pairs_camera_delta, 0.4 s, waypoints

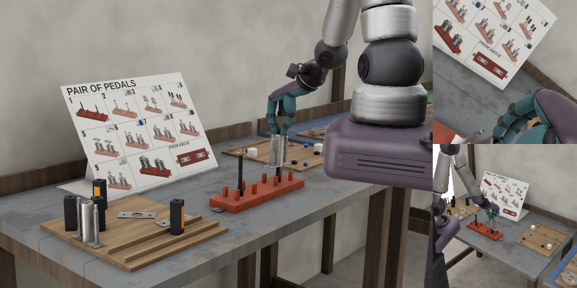R 161 -37 1426, -5 95 29, -70 -24 67, 5, tips 15 37 124, 24 58 125, 6 57 125, -10 40 66, -21 39 60. Base. Camera 1261, 1 -97 -24

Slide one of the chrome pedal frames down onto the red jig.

position x=+2 y=+8 z=-1 rotation rx=-0.6 ry=+0.1 rz=-0.2 grip=+5 thumb thumb_x=-1 thumb_y=-3 thumb_z=+0 index index_x=+0 index_y=+0 index_z=+0 middle middle_x=+0 middle_y=+4 middle_z=+3 ring ring_x=+0 ring_y=+0 ring_z=+0 little little_x=+0 little_y=+0 little_z=+0 | base forward=+0 left=+0 turn_left=+0.0
